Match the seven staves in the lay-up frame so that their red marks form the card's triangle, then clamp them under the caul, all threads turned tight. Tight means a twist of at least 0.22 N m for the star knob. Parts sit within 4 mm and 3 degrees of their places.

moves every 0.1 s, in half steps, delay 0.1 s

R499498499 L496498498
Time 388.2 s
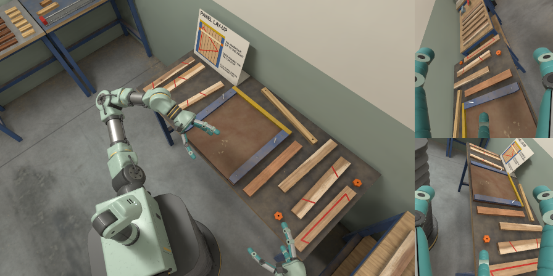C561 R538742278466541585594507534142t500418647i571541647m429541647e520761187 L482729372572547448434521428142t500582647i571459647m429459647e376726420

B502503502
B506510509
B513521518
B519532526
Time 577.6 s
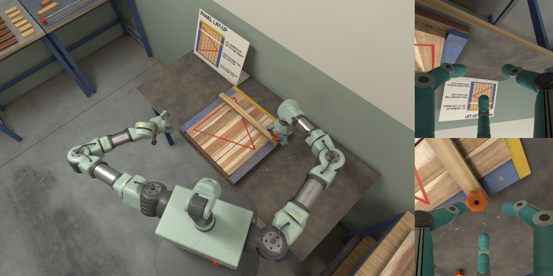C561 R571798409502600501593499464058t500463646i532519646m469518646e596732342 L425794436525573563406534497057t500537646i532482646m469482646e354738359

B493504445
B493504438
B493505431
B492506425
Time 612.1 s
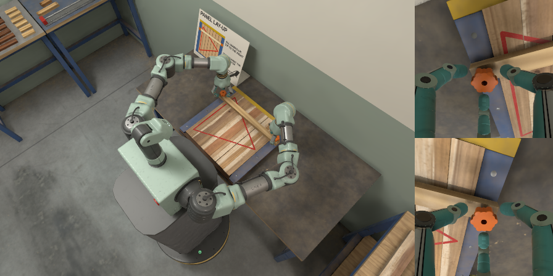C561 R566807413499600500546500411054t500465647i530517646m470517646e557757343 L499807489500600500582500443054t500535647i530483646m470483646e430736477

hold
R497496497501502498500t500504500i497498500m503499500 L500496497502502501500t500496500i497502500m503502500
R497494497501506498500t500512500i490494500m510495500 L500496497502506501500t500488500i490506500m510505500
R498494496501508498500t500512500 L500496497500508500500t500488500m510505500
R498496496500510500500t500511500i490494500m510494500 L500496497500510500500t500488500i490506500m510506500
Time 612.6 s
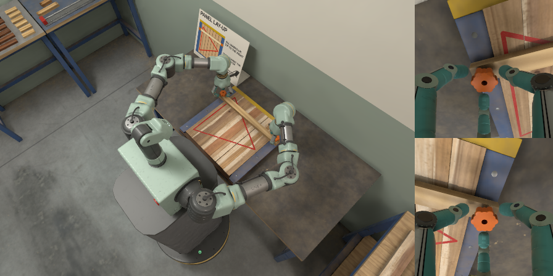C561 R566807413500600500545500411047t500470647i528516646m472516646e558757343 L499807489500600500582500443047t500531647i528484646m473484646e430735477

R498496496500510500500i496498500m504498500 L500498497500510500500t500494500i496502500m504502500
R498498496500510500500t500501500i500501500m504498500 L498498499500510500500t500500499i496502500m504502500
R498498496500510500500t500506498i493496497m505497498 L497498497501510498500t500493497i494504497m507504497
R500498497500516500500t500515493i480489490m517489491 L497498497501516498500t500484492i482511490m518511490
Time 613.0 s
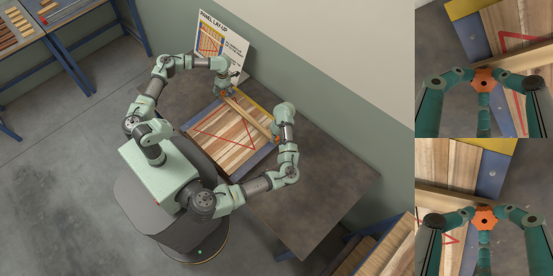C561 R566807413500600500541500409031t500478647i522512647m480512647e558756343 L499807489500600500579500438031t500523648i520488647m479488647e430736477

R500498497500552500500t500522489i472485484m524485485 L498498496500552500500t500476489i475515484m526514484
R500496497500594500500t500517491i478488488m518488489 L500496497500594500500t500481491i480512488m521512488
R498496496500628500500t500516492i480488489m517489490 L498496496500628500500t500481491i479512488m521513488
R498496496500644500500 L497496497500644500500
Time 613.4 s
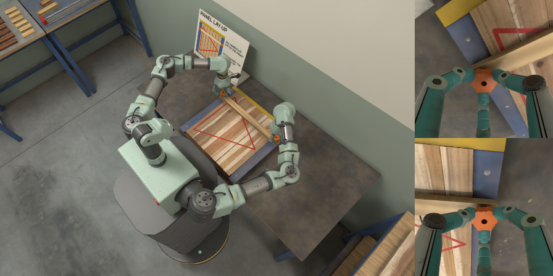C561 R566807413500600500520500402027t500479646i519512646m482511646e558755343 L499807489500600500563500423026t500521646i518489646m482488646e430737477

R498496496500650500500 L497496497500650500500i480512488
R498496496500650500500 L497496497500654500500
R498496496500652500500t500518491i478486487m519488488 L497496497501654498500t500479490i477514486m523515486
R498496496501652498500t500521490i476485485m522487487 L497496497501654498500t500477488i474516483m525517483e508540494
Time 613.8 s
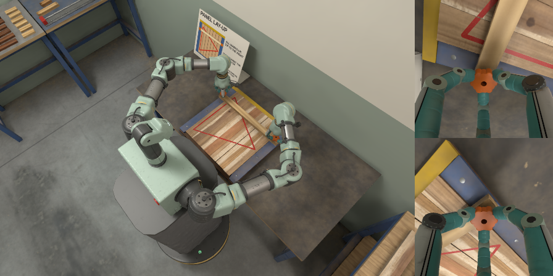C561 R566807413500600500437500422027t500479646i519511646m482510646e560750342 L499807489500600500480500402026t500521646i518489646m482488646e429742477

R498496496501652498500t500523488i473483482m525485484 L498496496500654500500t500475486i472517480m528519480
R498496496500652500500t500524487i472482481m526485483 L500496497500652500500t500475487
R498496496500652500500 L500496497500652500500t500476487i472517481
R498496496500652500500i473482482 L498496496500652500500
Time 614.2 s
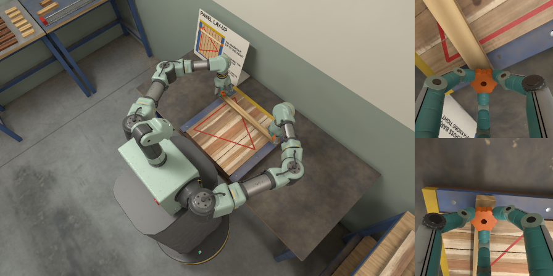C561 R566807413501600500402501483026t500479646i519511646m482510645e560746342 L499807489500600499420500440026t500520646i518489645m482488646e429746476

R497496497500652500500 L497496497500654500500
R497496497500652500500 L497496497500654500500
R497496497500652500500 L497496497500654500500
R497496497500652500500 L498496496501654498500
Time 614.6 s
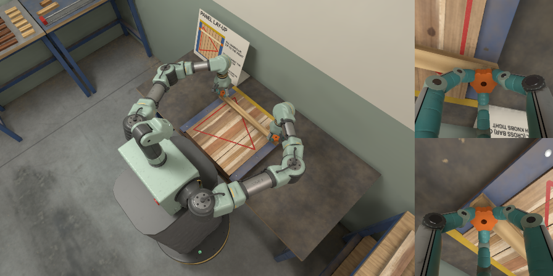C561 R566807413501600499420501560026t500479646i519511646m482510645e561741343 L499807489500600499402500518026t500520646i518489646m482488646e430750475

R497496497500652500500 L498496496501654498500
R497496497501652498500 L498496496500652500500
R497496497501652498500e495464512 L497496497500652500500
R497496497501650498500 L497496497500652500500
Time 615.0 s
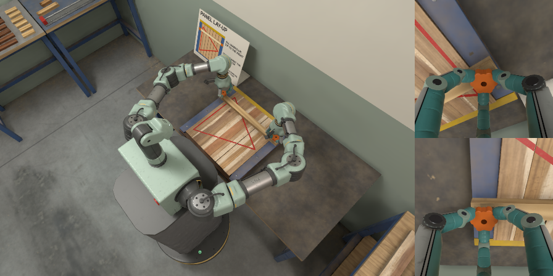C561 R566807413500600499489501599026t500479646i519511646m482511645e561737344 L499807489500600500446500584026t500521646i517489645m482489646e430754474

R497496497502650501500 L497496497500654500500
R497496497500652500500i474481481m525484483 L498496496500654500500
R497496497500652500500 L498496496500654500500
R497496497500652500500 L498496496500654500500e519532485
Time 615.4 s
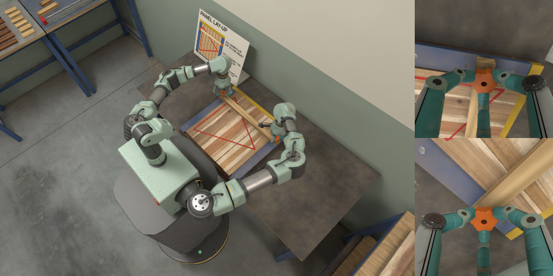C561 R566807413500600499565501576026t500479646i519511646m482511645e560731344 L499807489499600500525500597026t500521646i517489645m481489646e431757473

R497496497500652500500 L497496497500654500500
R497496497501652498500 L497496497500654500500
R497496497501652498500 L498496496500652500500t500478489i476516484m525518483
R497496497501652498500i473480481m526484482e486464519 L498496496500652500500t500476487i474518481m528519480
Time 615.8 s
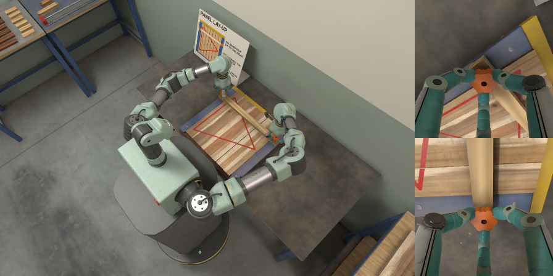C561 R566807413499600500600501495026t500479646i519511646m482511645e559724346 L499807489499600500593500538026t500521646i517489645m481489646e433763471

R497496497500652500500 L498496496500652500500
R497496497500644500500 L497496497500646500500t500478489i476516484m525518483
R498496499500606500500 L497496497500608500500t500483492i482513489m519515488
R498496499500562500500 L497496497500564500500t500480490i479514486m522517485
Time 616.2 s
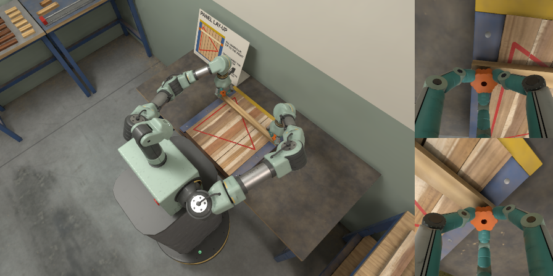C561 R566807413500600500566500425026t500479646i519511646m483511645e557718349 L499807489500600500592500460026t500521646i518490645m482489646e434767469

Lt500482492i482513489m519515488
Lt500480491i480513488m521516487
Lt500478489i477515485m524517484
Lt500480490i480513487m521516486
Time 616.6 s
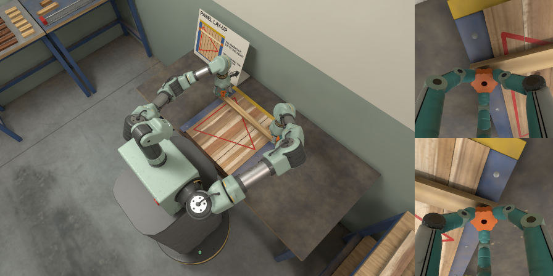C561 R566807413499600500551500414026t500479646i519511646m483511645e557717349 L499807490500600500582500443026t500521646i518490645m481489646e434767469

Rt500519491i479484487m520487488 Lt500484493i483511491m517513490
R498496499500496500500t500507498i492494497m507495497 L498496496501496498500t500494498i494504497m506505497
R498496499500494500500t500499500i501500500m499500500 L498496496501494498500t500501500i501500500m499500500
R498496499500492500500t500498500i502501500m498501500 L498496496500492500500t500502500i502499500m498499500
R498496496500490500500t500497499i502501499m498501499 L500496497500490500500t500503500i502499500m497499500
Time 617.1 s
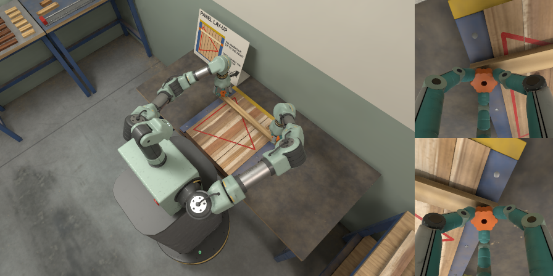C561 R566807413500600500552500415030t500478647i521512647m481512646e557717349 L499807489501600501583500445029t500523647i520489646m480488646e434767469

R498498496500490500500t500496499i503501499m497502499 L500496497500490500500t500504500i503498500m496499500
R498498496500482500500t500489500i510505500m490505500 L500496497500484500500t500512500i510494500m490495500
R498498496500448500500t500490501i508505501 L497496497500450500500t500510499i509494500m492495500e507498498
R498498496500410500500t500492501 L497496497500408500500t500507499
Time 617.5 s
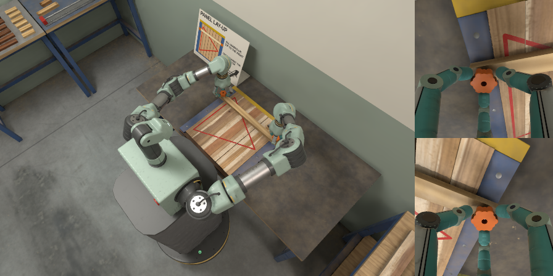C561 R566807413499600500558500419043t500470646i526515646m475515646e557718349 L499807489500600500587500450044t500531647i525486646m474485646e434767469

R500498497500378500500 L497498497500376500500t500502500
R500498497500362500500m499501501 L500496497502360501500
R500498497500356500500 L500496497502356501500
R500498497500354500500 L500496497500354500500
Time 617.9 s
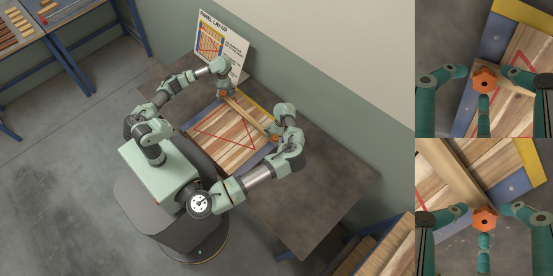C561 R566807413499600500595500468053t500465647i530517647m470518646e559722347 L499807489500600500599500511053t500535647i530482646m470483646e433764470

R500496497500352500500e504536495 L497496497500352500500
R498498496500352500500 L497496497500352500500
R497496497502352501500 L497496497500352500500
R498498496500352500500 L500496497500352500500
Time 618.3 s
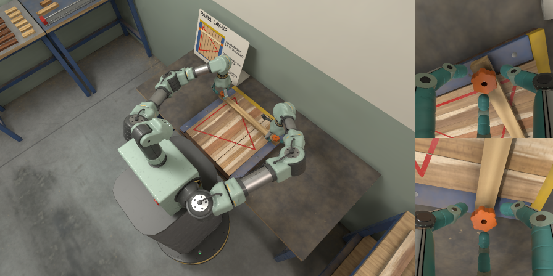C561 R566807413500600499589501546054t500465647i530518647m470518647e560728345 L499807489499600500562501579054t500535647i530482646m470483646e432760472

R500496497500354500500 L500496497500352500500e505480504
R500498497500354500500 L500496497500354500500
R500498497500354500500 L498496499500354500500
R498498499500352500500 L498496499500354500500
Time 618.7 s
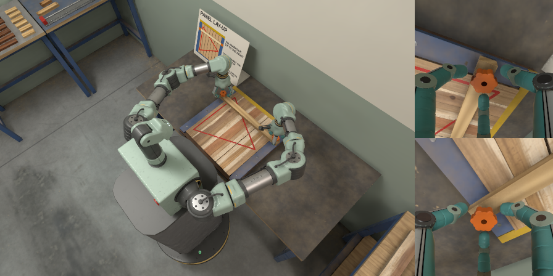C561 R566807413500600499530501595054t500465647i530518647m470518647e561733344 L499807489499600499487501599054t500535647i530482646m470483646e431756473

R498498496500352500500 L497496497500352500500
R497498497500352500500 L497496497500352500500
R498498496500354500500 L497496497500352500500
R500498497500354500500 L500496497500352500500
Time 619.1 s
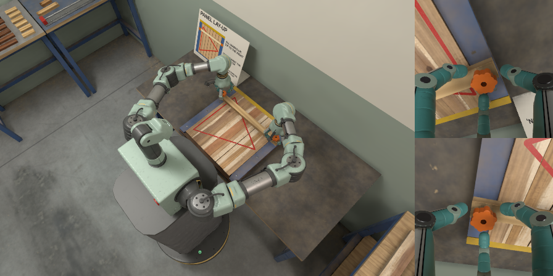C561 R566807413500600499453501588054t500465647i530518647m470518647e561738343 L499807489500600499420500561054t500535647i530482646m470483646e430752475

R500496497500354500500 L500496497500354500500
R500498497500352500500 L500496497500354500500
R498498499500352500500 L500496497500354500500
R497498497500352500500 L498496496500352500500e507486501
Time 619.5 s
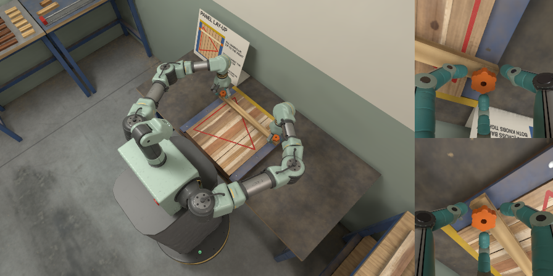C561 R566807413500600500404500529054t500465647i530518647m470518647e561743343 L499807489500600499401500486054t500535647i530482646m470483646e429748476

R497496497500352500500 L498496496500352500500
R498498496500354500500 L497498497500352500500
R498498496500354500500 L498496499500352500500
R498498496500360500500 L498496499500360500500
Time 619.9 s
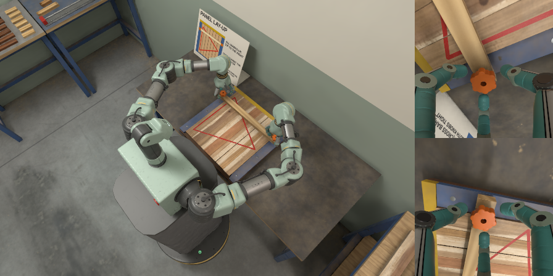C561 R566807413500600500418500443054t500465647i530518647m470518647e560749342 L499807489501600500449500414054t500535647i530482646m470483646e429744476

R498496499502396501500 L498496499500396500500
hold
hold
R500498497501492498500
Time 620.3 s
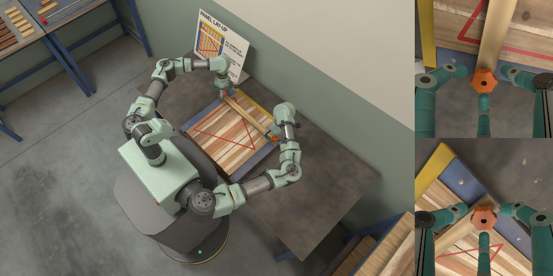C561 R566807413500600500450500414054t500465647i530518647m470518647e559752342 L499807490501600500491500400054t500535647i530482646m470483646e429742477

hold
R498498496
hold
hold
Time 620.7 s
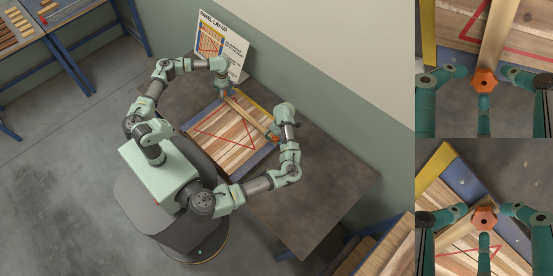C561 R566807413500600501451501413054t500465647i530518647m470518647e559752342 L499807490501600500492500400054t500535647i530482646m470483646e429742477

R500498497500504500500t500505500i496497500m504497500 L498496496500502500500t500496500i497502500m503502500
R498498499500506500500t500513500i489493500m511493500 L500496494500506500500t500488500i491506500m509506500
R498498499500508500500 L500496494500508500500t500488500i491506501m509506501
R498496499500510500500t500509500 L498498496500510500500t500488500i490506500m510506500
R500496497500510500500t500508497i490494496m510494496 L498498496500510500500t500495500i496502500m504502500
